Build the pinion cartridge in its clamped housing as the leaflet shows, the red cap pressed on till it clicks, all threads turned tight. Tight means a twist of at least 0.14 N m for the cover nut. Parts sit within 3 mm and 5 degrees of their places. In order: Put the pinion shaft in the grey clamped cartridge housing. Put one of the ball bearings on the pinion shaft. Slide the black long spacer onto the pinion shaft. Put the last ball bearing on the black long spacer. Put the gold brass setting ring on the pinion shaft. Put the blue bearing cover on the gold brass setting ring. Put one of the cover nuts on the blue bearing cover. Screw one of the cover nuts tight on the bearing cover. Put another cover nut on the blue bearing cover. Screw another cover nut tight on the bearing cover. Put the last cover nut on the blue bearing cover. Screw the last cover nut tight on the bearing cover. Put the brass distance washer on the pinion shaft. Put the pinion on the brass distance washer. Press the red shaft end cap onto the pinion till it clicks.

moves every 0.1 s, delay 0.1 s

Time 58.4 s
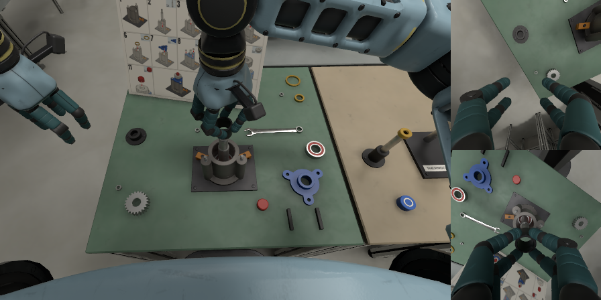C561 R499582308500600499415500448010t519486630i519512630m481512630r481488630e573542303 L425581308500600500588500452048t519532631i519468631m481468631r481532631e375543252

hold
hold
hold
hold
hold
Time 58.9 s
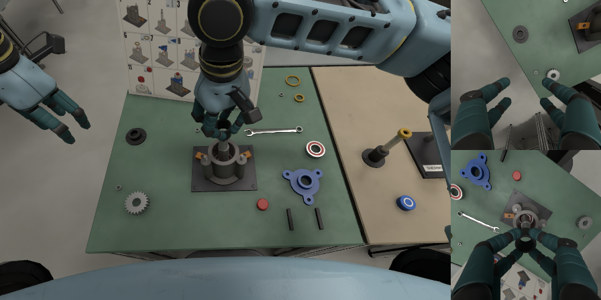C561 R498586310500600500415500448010t519486630i519512630m481512630r481488630e573544303 L425581308500600500588500452048t519532631i519468631m481468631r481532631e375543252

hold
R501509498
R502519497
R502529497
R501533499
R501534499
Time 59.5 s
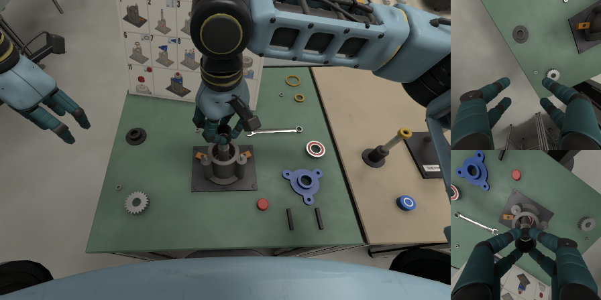C561 R498591309500600500415500448010t519486630i519512630m481512630r481488630e574547303 L425581308500600500588500452048t519532631i519468631m481468631r481532631e375543253

R501532499e503513499
R502526499e503510499
R501519499e502507499
R501515499e500505500
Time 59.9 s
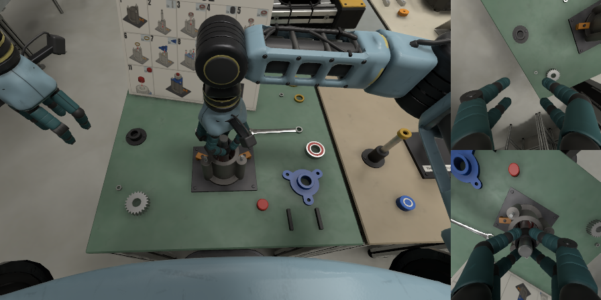C561 R498601309500600500415500448010t519486630i519512630m481512630r481488630e574552303 L425581308500600500588500452048t519532631i519468631m481468631r481532631e375543252

R501512499 Le501498501
R501508499
R501503499
hold
